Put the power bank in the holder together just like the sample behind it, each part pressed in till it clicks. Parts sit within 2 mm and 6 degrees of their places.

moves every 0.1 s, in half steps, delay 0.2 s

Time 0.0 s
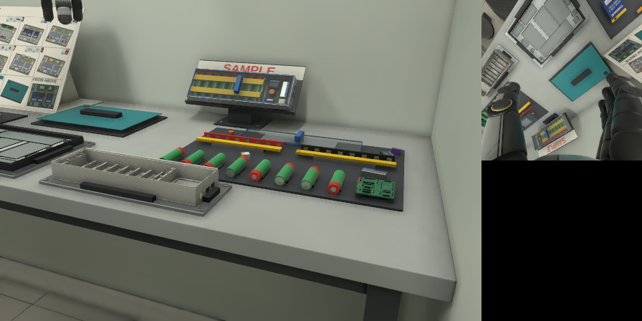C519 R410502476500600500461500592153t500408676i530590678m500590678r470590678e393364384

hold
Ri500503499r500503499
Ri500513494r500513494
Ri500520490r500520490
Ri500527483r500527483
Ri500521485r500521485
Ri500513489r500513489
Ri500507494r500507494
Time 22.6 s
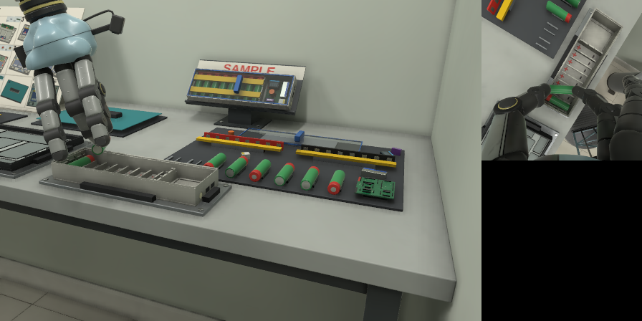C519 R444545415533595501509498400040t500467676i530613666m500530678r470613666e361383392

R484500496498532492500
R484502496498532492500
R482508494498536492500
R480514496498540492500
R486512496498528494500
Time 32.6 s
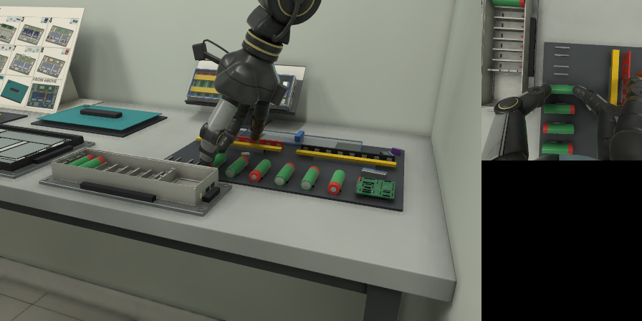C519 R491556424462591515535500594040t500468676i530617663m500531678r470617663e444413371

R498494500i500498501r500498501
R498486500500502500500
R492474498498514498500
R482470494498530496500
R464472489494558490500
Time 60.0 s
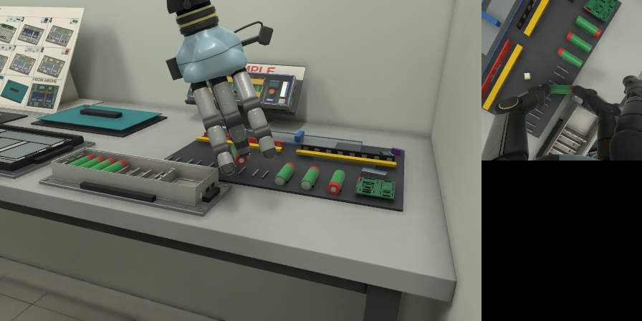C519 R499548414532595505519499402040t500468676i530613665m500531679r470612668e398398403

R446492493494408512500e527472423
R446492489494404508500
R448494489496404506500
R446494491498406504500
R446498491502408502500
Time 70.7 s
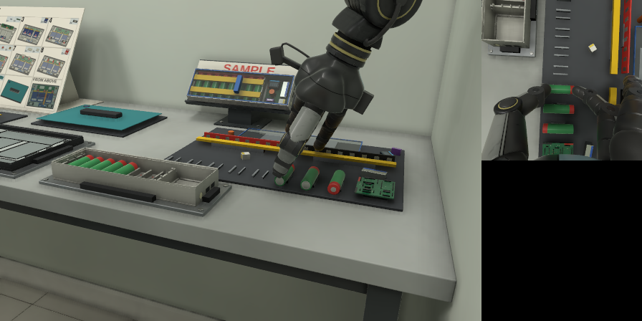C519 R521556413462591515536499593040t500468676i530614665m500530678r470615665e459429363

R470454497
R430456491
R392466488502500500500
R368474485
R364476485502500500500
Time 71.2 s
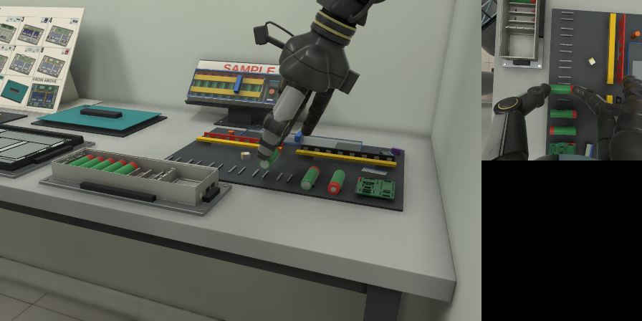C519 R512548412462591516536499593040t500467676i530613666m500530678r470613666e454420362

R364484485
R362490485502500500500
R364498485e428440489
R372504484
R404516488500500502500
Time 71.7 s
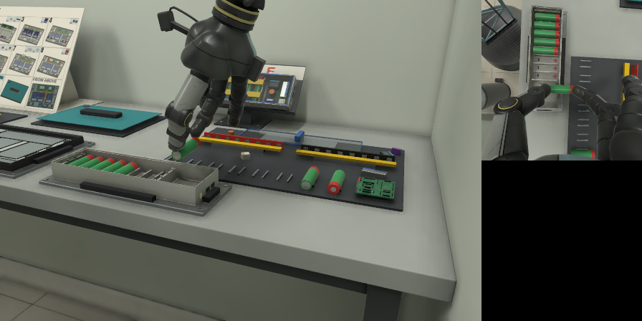C519 R478544408463591518536496593040t500467676i530613666m500530678r470613666e435399356

R442526493
R476522496
hold
hold
hold
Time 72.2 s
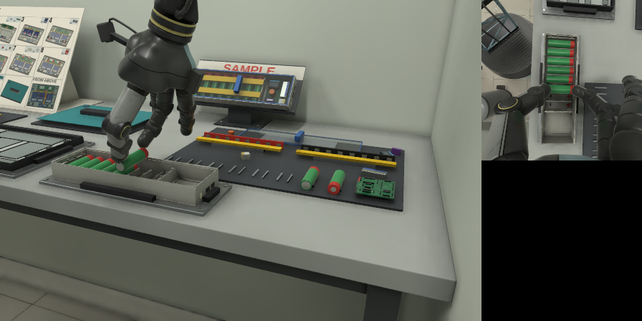C519 R460548406463591518536497593040t500467676i530613666m500530678r470613666e427393355

hold
R500500500
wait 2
R500508500
R502518500
R502524500
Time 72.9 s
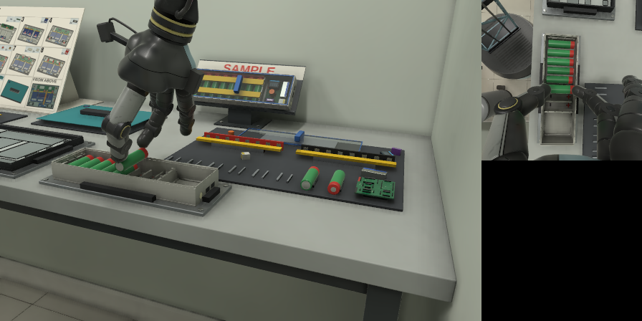C519 R460548406463591518536497593040t500467676i530613666m500530678r470613666e427393355

R500520500
R500512500502500498500
R500504500
hold
hold
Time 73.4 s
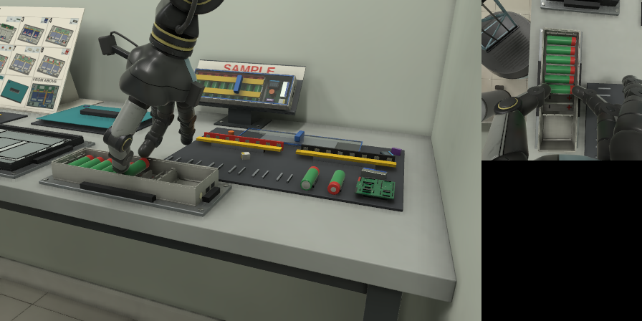C519 R461552406463591518536496593040t500467676i530613666m500530678r470613666e430395356

hold
Ri500501499m500496499r500501499
Rt500501500i500506496m500499500r500505496
Rt500498500i500510492m500502500r500510492
Rt500497500i500510492m500503500r500510492
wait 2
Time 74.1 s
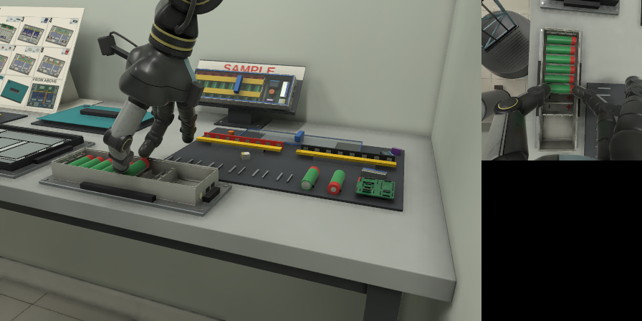C519 R461552406463591518536496593040t500467676i530618662m500530678r470618662e430395355

R498494498498500498500
R496480494496500492500
R490476484490500478500e440460503
R479484470479500458500e412446504
R475496464475500448500e402446514
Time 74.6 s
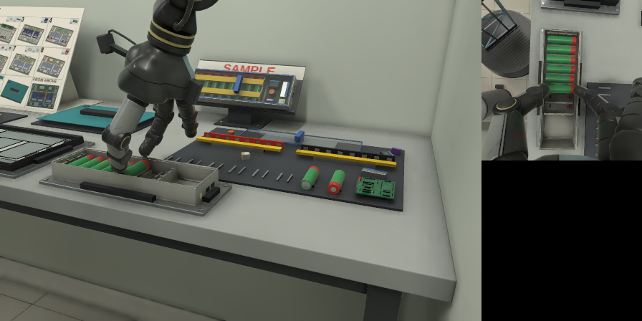C519 R460551406464592518536496593045t500465676i530624657m500533678r470624657e428393356

R477508470479500454500e419462528
R486514482485500468500e447482537
R494514490492500484500
hold
R500500498
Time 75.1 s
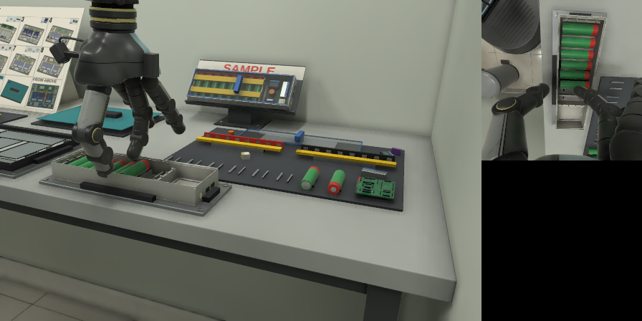C519 R457551398497600503536499593045t500465676i530624657m500533678r470624657e409383359

hold
hold
hold
R502498502500528500500t500501500m500499500
R502496506500560502500
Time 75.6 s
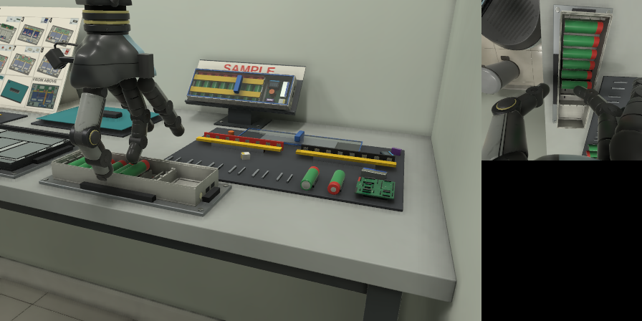C519 R456551398500600501536499593045t500465676i530624657m500533678r470624657e408383361

R502494508502588502500t500503500i500497502m500495499r500497502
R502496508502602502500t500501500i500501500m500498500r500500499
R502498508504610502500t500501500i500501499m500498500r500501499
R500498510506610502500t500503499i500498502m500497499r500498502
R500498508508610500500t500501500i500501500m500499500r500501500
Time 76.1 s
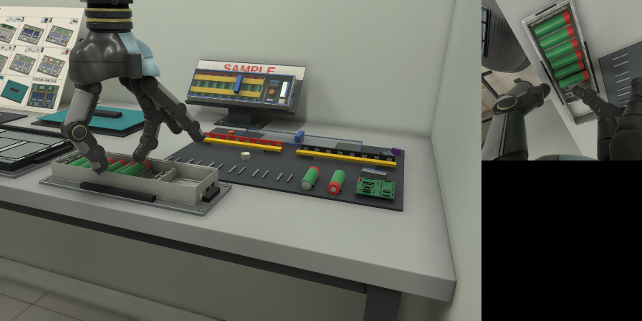C519 R457550399499600502579499562040t500466676i530623658m500530678r470622659e405383365

R500498508510610498500t500502499i500498502m500497499r500498502
R500500508512608496500t500501500i500502499m500501500r500502499
R500500508512606494500
R500498508512592492500m500502501
R498498508510578490500
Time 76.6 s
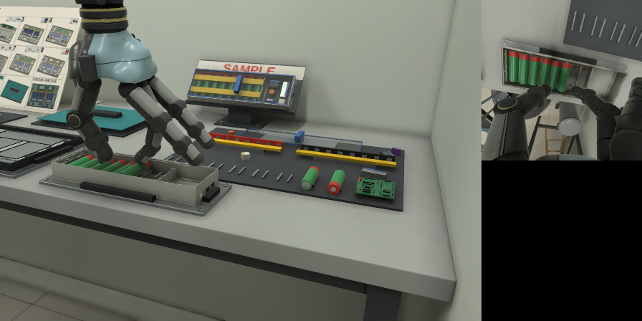C519 R457550401504600508595498470037t500468675i530624658m500528677r470623658e400382370

R500500506508568488500i500502498
R498500506506560488500
R498500506504552488500e461504539
R500500506502548488500e461506541
R500502504502546490500
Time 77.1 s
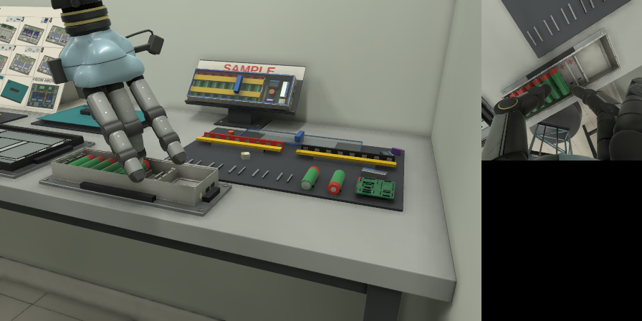C519 R457550403519598509554497416038t500469675i530623659m500530678r470623658e391382377

R498502506502546490500e451516557
R498502506500542490500e447520565
R500500506498540490500e443522567
R500500506498538490500e443526569
R500500506498538490500e443530567
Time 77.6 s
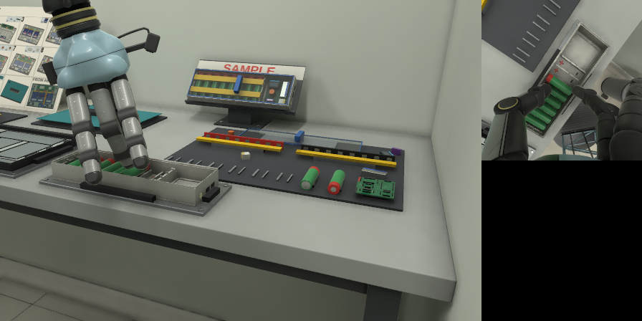C519 R457550404528596502520496402038t500469675i530623659m500530678r470623658e380384389

R500502504498538490500
R500502504496542490500e433548579
R500502508496548488500
R500500508496544488500
R500502506496526492500
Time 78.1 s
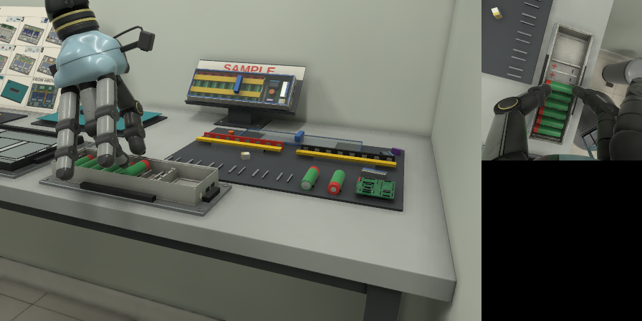C519 R458550405534593489482495402038t500469675i530623659m500530678r470623658e367392406

hold
hold
R500500498
hold
hold
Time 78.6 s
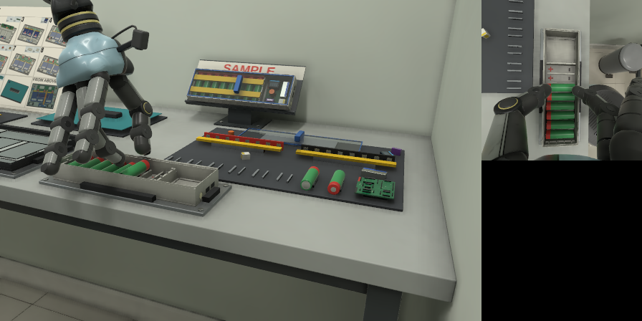C519 R458550406536591479462494408038t500469675i530623659m500530678r470623658e356401417

hold
R502504500
R504508500
R504510500498500502500
R502506500
R500502498500500500500
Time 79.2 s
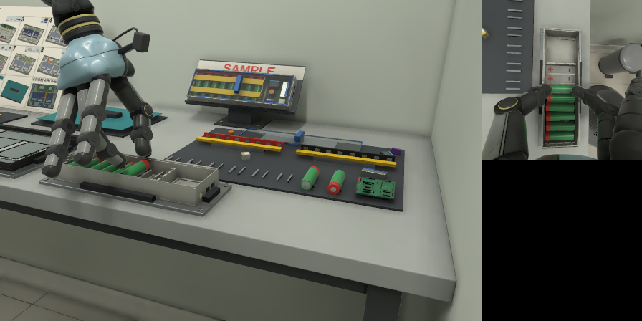C519 R458551406536591479462494408038t500469675i530623659m500530678r470623658e357401418

R500500496
R500500496
R500500496
hold
Rt500500501
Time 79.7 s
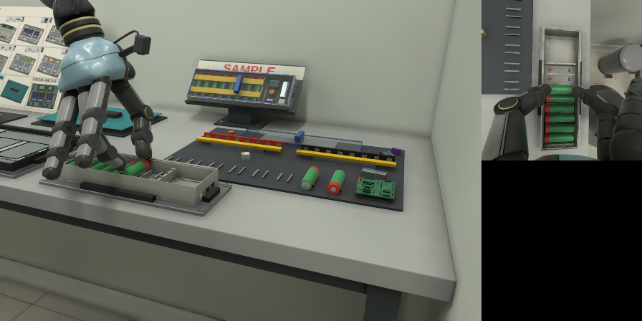C519 R458552405536591479462493408039t500468675i530623659m500530678r470623658e358402418

hold
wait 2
R500492500t500499500m500501500
R502486502500500502500t500497500m500503500
R506488510506500514500
R512494516514498526500e575464453
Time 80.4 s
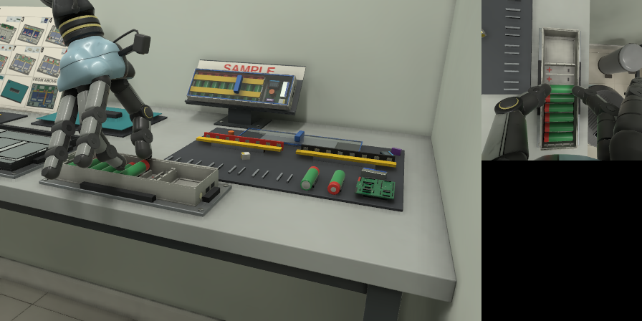C519 R458552405536591479462493408039t500468676i530623659m500530678r470623658e358401418

R518496520521498534500e591466448
R516498522521498536500e591480458
R516504524523498538500e593494472
R518508522523498536500e588508486
R512506514516500524500
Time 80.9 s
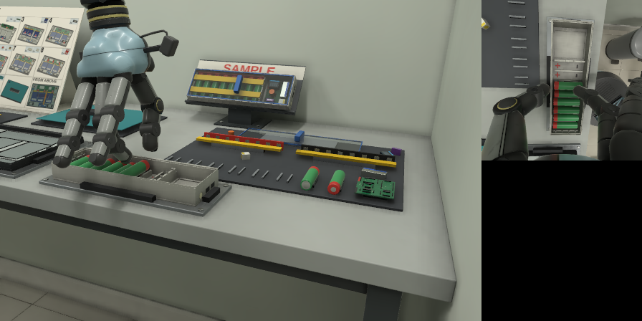C519 R460550410514599491464496407045t500465677i530623659m500533678r470623658e372396409

R504502508
hold
R500500500
hold
hold
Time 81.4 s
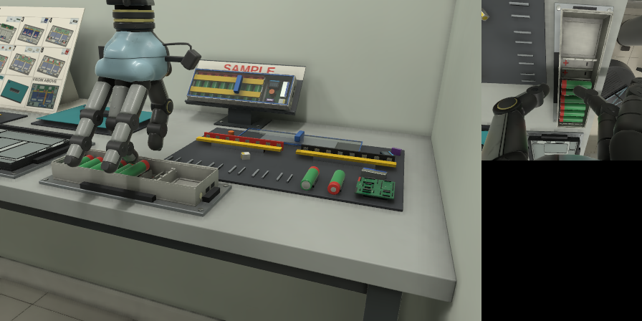C519 R462551413501600500464500407045t500465677i530623659m500533678r470623658e384397408

hold
R500506498500500502500
R500512498500500504500
R500516498
R498514498t500500499
R498516496
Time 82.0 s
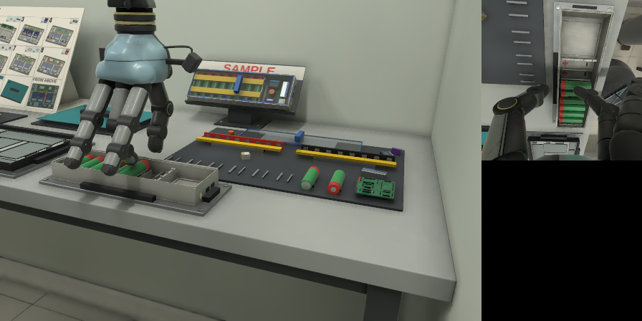C519 R462552412499600500464499407045t500465677i530623659m500533678r470623658e385397408

R498518496m500502501
hold
Rm500504502
Rm500505502
Rm500506502
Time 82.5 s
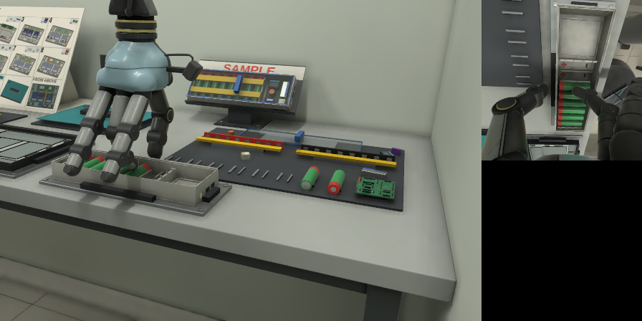C519 R462555412499600499464499407042t500465676i530623659m500530677r470623658e387399409

hold
R504502502t500498500m500509503
R510490504502498498500m500510503
R534482503500498494500m500511503
R568478499498500488500m500505501
R600482496494500482500m500497499
R618484492492500478500
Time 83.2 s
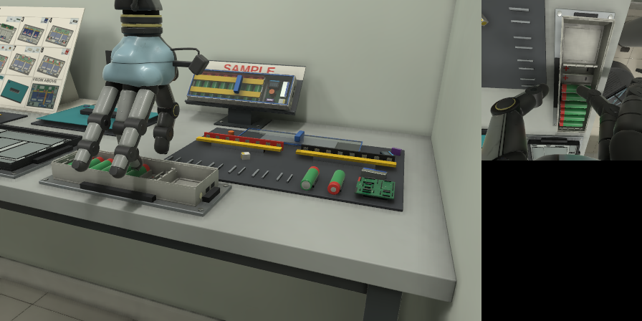C519 R466552412501600499465499406054t500463676i530623659m500540680r470623658e386398409

R624486492492500476500m500496499
R626490492492500476500
R626496492492500476500
R626502494494500476500
R624506494494500476500
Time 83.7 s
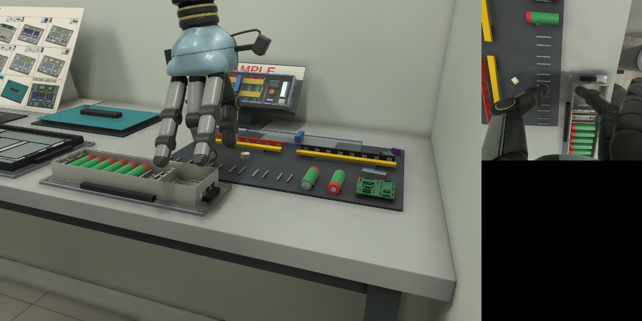C519 R496549410518598492465499406050t500463676i530623659m500536678r470623658e393406415

R624510492494500476500
R604514492494500480500
R574520495496500484500
R542518497498500488500
hold
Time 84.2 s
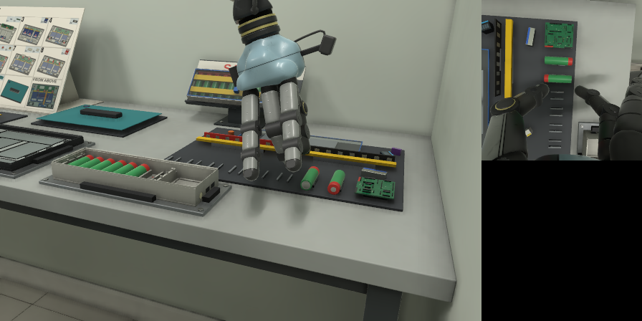C519 R525551408534593486465499406050t500463676i530623659m500536678r470623658e406420422

hold
hold
R500500500
hold
hold
hold
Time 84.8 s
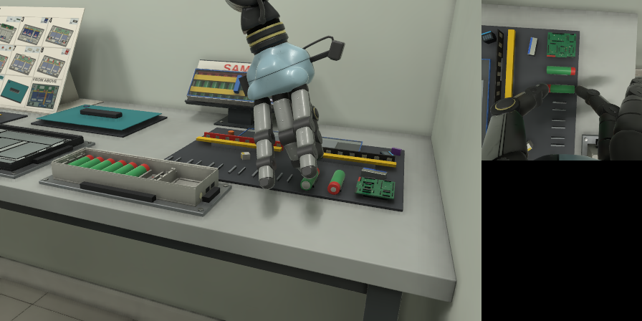C519 R529553408538591486465500406050t500463676i530623659m500536678r470623658e408423423

R500512502498500502500
R500522502
R500520502
hold
hold
hold
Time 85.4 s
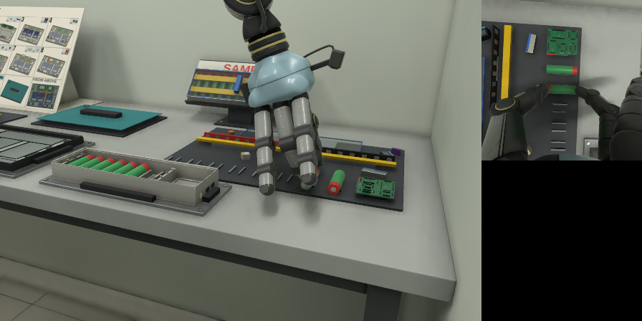C519 R529556408537592485465499407050t500463676i530623659m500536678r470623658e409426424

hold
Rt500503500i500502498m500496499
R500502500t500505500m500494499
Rm500495500
Rt500505500m500500501
Rt500505500m500501500
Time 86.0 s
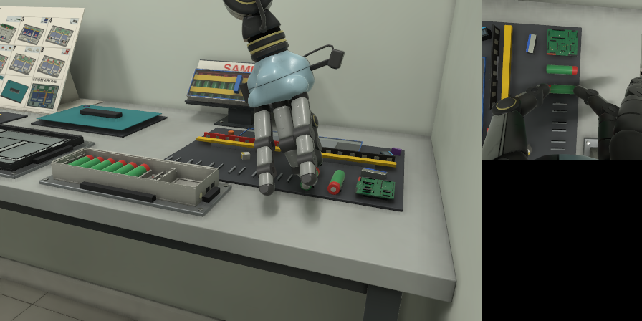C519 R529556408537592485465499407044t500466676i530622659m500533678r470623658e409426424

hold
Rt500504500
Rt500504500
R500502498t500499500m500499500
Rt500501499i500500499m500496499r500499500
Ri500499501r500498502
Ri500498501m500496499r500497502
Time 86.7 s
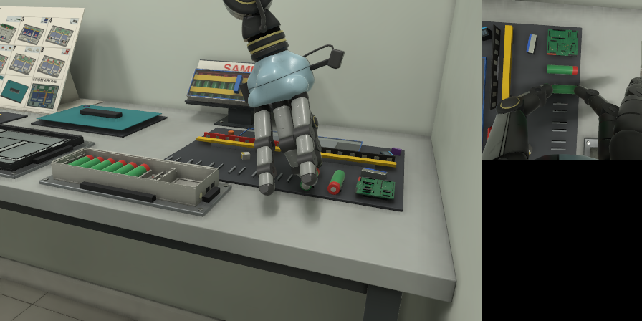C519 R529556409537592485465499406040t500471676i530622659m500534678r470623658e409426424

Rt500502500i500499500r500499501
Ri500499501
Ri500495504r500501499
hold
Ri500498501
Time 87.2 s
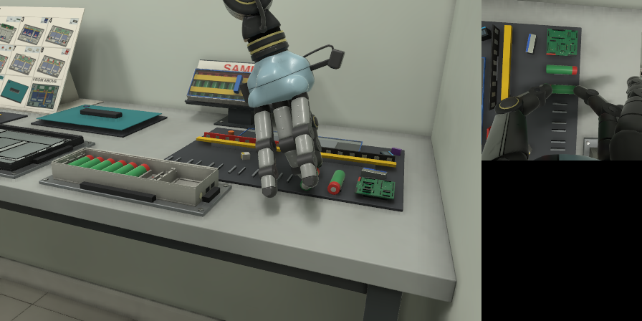C519 R529556408537592485465499407040t500470676i530619662m500533678r470617663e409426424

R500494500i500499501r500498501
R496486500
R476476498498500500500i500498501r500497502
R448472495i500501499r500497502
R412468494i500501499
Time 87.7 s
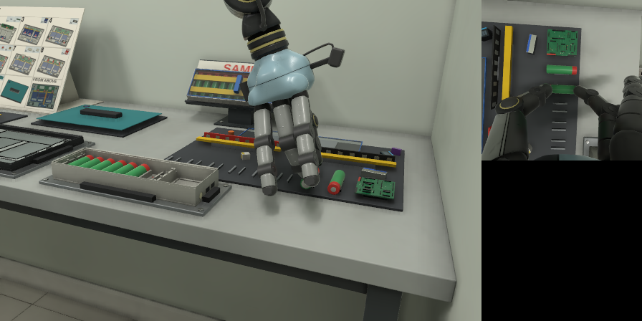C519 R529555408537592485465499406040t500470676i530615665m500533678r470616664e409425424

R384468490i500499500
R366470491498500500500
R360474491
R360482491
R360488491
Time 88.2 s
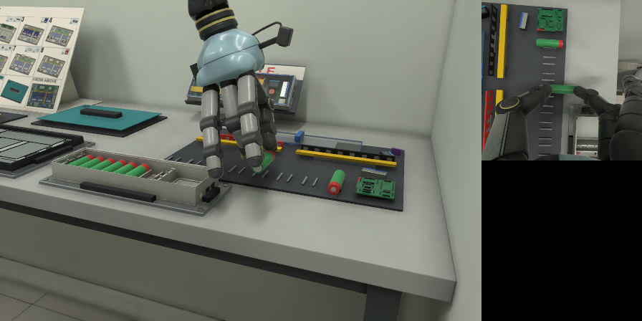C519 R510548407538591485465499406040t500470676i530613666m500533678r470613666e390412422

R364492491496502502500e392466484
R372498490e407464472
R402512492e442476477
R436526493e472494495
R472524499e492506506
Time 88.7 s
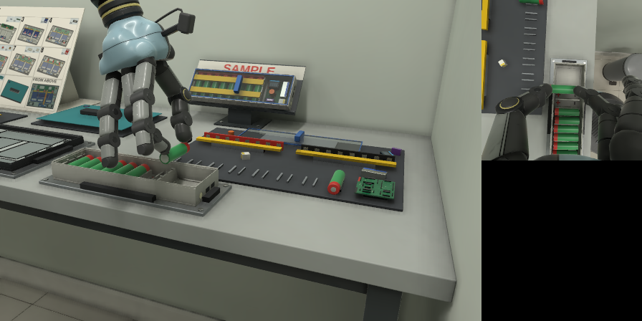C519 R472545404538591483465498406040t500470676i530612666m500533678r470613666e364401417

Re498504506
R498500500
hold
hold
hold
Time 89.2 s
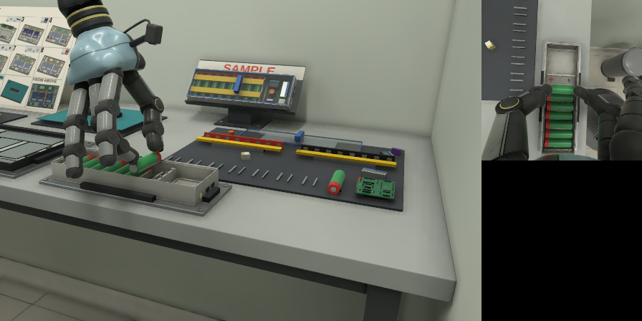C519 R464548403537591483464497407040t500470676i530612666m500533678r470613666e360400416

hold
R500510500
R498518500500500502500
R498522500
R500518500
R500512500
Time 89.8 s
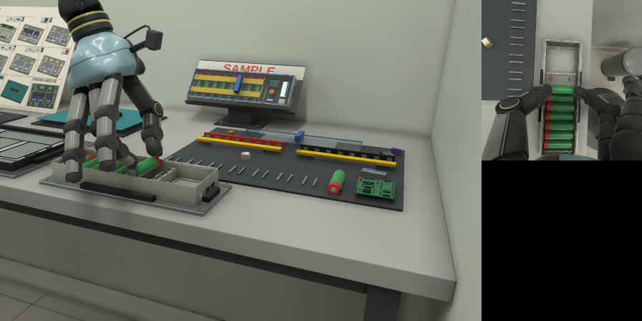C519 R463551404536592483464496407040t500470676i530612666m500533678r470613666e361401417

hold
hold
hold
Rt500501500i500503498m500497500r500503498
Rt500497500i500508495m500499500r500508494
Rt500495500i500511492m500501500r500511492
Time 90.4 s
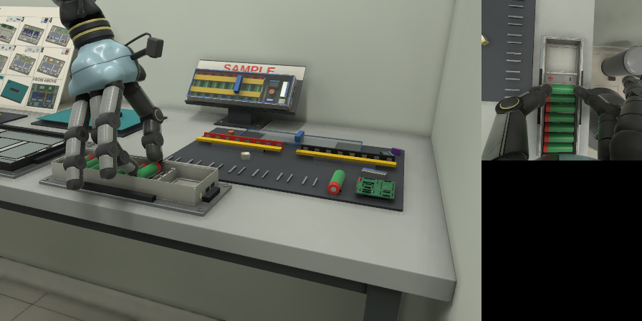C519 R463553404536592483464496407040t500470676i530613666m500533678r470613666e363401418

Rt500495500i500508493r500509493
Rt500495500m500501500
R500498502t500495500i500504497
R502486504502500504500t500495500i500503497
R504474506504500510500t500494501i500504496
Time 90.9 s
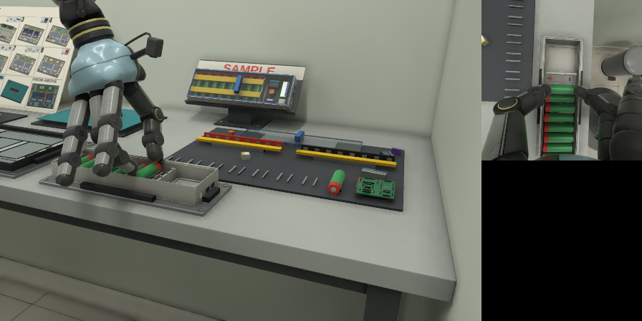C519 R463553403536592483464496407043t500468675i530620661m500533678r470625657e363401418

R512476512508500522500e541472463
R516490518515500532500t500499500i500501499e571480465
R520500524519500538500t500502500e586492474
R516504524519500538500e588502482
R514510522517500536500e586508486
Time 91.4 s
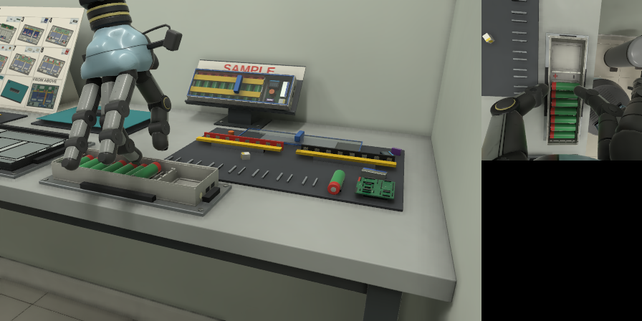C519 R465549407521597489465497406048t500463676i530625657m500533678r470625657e370397412

R512516516515500528500e576512489
R506514508
R500506502504500506500
hold
hold
